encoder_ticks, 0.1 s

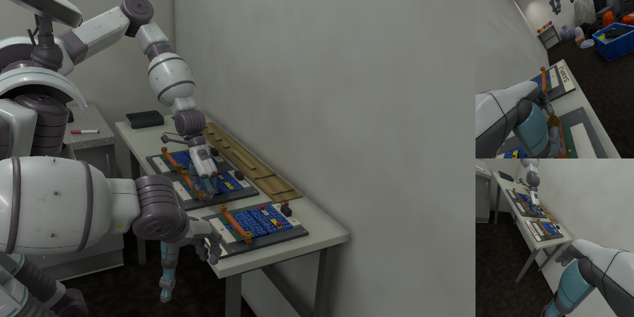R joints 97 132 -86 134 120 -46 -47, 297 -532 195, 0 0 -100, 83 56 0, 119, tips 21 -14 152, 30 130 154, 6 130 155. L joints 136 34 -144 120 88 -9 -3, 552 42 22, 0 1 -100, -17 98 1, 14, tips 24 -34 133, 26 -82 135, 9 -54 93. Torso joints 463. Base. Camera 41 -1286 824, 39 82 -42, 91 -42 2
3149,3554,1073,3568,3412,1525,1512,119,21,-14,152,30,130,154,6,130,155,3594,2433,413,3410,3046,1944,2016,14,24,-34,133,26,-82,135,9,-54,93,463,0,0,2048

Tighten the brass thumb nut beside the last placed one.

3148,3555,1076,3571,3412,1525,1515,119,21,-14,152,30,130,154,6,130,155,3549,2486,477,3431,2812,1872,2272,15,25,-34,133,26,-82,135,9,-55,92,463,0,0,2048
